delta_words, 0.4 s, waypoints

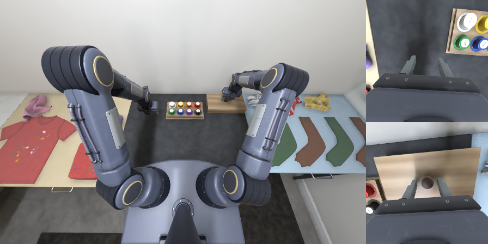R 313 679 575, 0 98 21, 100 0 -1, 53. L -197 648 440, 0 98 21, 100 0 -2, 57. Base. Head 0 60. Camera 1552, 0 87 50, 100 0 0

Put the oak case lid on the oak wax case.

R down 6 away 1 tipaway 0 L left 31 up 4 near 12 tipaway 0 open 3 B500500500
